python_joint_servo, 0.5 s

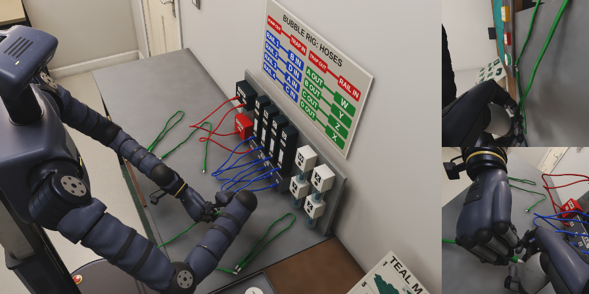R joints 43 41 -55 84 91 -69 -51, 498 -161 54, -16 3 -99, 17 99 0, 12, tips 18 27 107, 18 66 108, 6 43 71, -10 41 62, -22 40 56. L joints 31 10 -71 96 7 -41 -35, 475 -159 65, 78 -14 -61, 17 99 0, 0, tips 15 -38 124, 16 -57 126, 7 -45 63, -10 -43 56, -22 -42 51. Torso joints 791. Base. Camera 170 -858 1157, 30 64 -71, 90 -43 0
right.servo_j([0.758, 0.710, -0.955, 1.471, 1.583, -1.208, -0.887])
right.gripper.move(0.012)
right.move_thumb(0.018, 0.027, 0.107)
right.move_index(0.018, 0.066, 0.108)
right.move_middle(0.006, 0.043, 0.071)
right.move_ring(-0.010, 0.041, 0.062)
right.move_little(-0.022, 0.040, 0.056)
left.servo_j([0.547, 0.166, -1.239, 1.681, 0.127, -0.712, -0.617])
left.gripper.move(0.000)
left.move_thumb(0.015, -0.038, 0.124)
left.move_index(0.016, -0.057, 0.126)
left.move_middle(0.007, -0.045, 0.063)
left.move_ring(-0.010, -0.043, 0.056)
left.move_little(-0.022, -0.042, 0.051)
torso.move(0.791)
base.move(0.000, 0.000, 0.000)

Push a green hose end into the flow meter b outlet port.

right.servo_j([0.781, 0.713, -0.946, 1.480, 1.591, -1.232, -0.870])
right.move_thumb(0.018, 0.028, 0.107)
right.move_middle(0.006, 0.044, 0.074)
right.move_ring(-0.010, 0.040, 0.065)
right.move_little(-0.021, 0.040, 0.058)
left.move_thumb(0.020, -0.065, 0.112)
left.move_index(0.022, -0.029, 0.112)
left.move_middle(0.006, -0.045, 0.063)
left.move_little(-0.021, -0.041, 0.052)
